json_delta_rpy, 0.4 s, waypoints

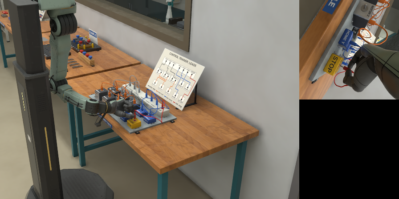R 358 -257 82, 71 -64 -30, 66 75 -5, 0, tips 24 42 129, 25 66 132, 8 54 76, -13 52 67. Base. Camera -574 -1835 1078, 49 75 -44, 84 -54 1

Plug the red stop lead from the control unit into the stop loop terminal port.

{"arm": {"position": {"x": 0.1, "y": 0.1, "z": -7.8}, "thumb": {"thumb_x": 0.6, "thumb_y": 8.1, "thumb_z": -4.0}, "index": {"index_x": 1.3, "index_y": -8.0, "index_z": -4.1}, "middle": {"middle_x": 0.0, "middle_y": 0.0, "middle_z": 0.1}, "ring": {"ring_x": 0.0, "ring_y": -0.5, "ring_z": -0.5}}, "base": {"forward": -0.1, "left": 0.0, "turn_left": 0.0}}
